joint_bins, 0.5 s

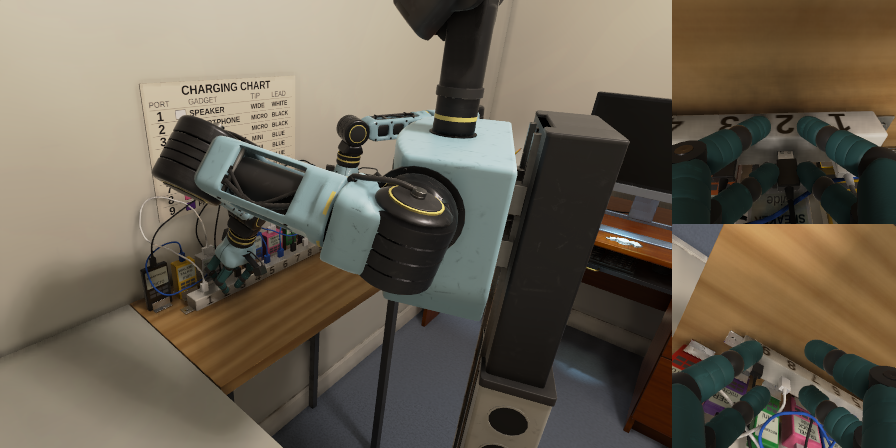R joints 84 98 -89 138 85 -82 -64, 332 -336 142, 9 3 -100, -24 97 0, 27, tips 19 -22 131, 19 22 131, -19 19 131, -19 -18 131. L joints 102 0 -127 87 79 -48 -16, 503 -50 47, 37 -9 -92, 36 93 5, 17, tips 19 16 131, 19 -17 131, -19 -11 129, -19 17 131. Torso joints 691. Base. Camera 10 636 579, 29 -86 -42, -94 -34 5

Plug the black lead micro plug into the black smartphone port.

129 128 129 128 129 127 128 63 128 128 128 128 128 128 128 128 128 128 128 128 125 133 133 130 123 126 121 39 128 128 128 128 128 128 128 128 128 128 128 128 127 128 128 128
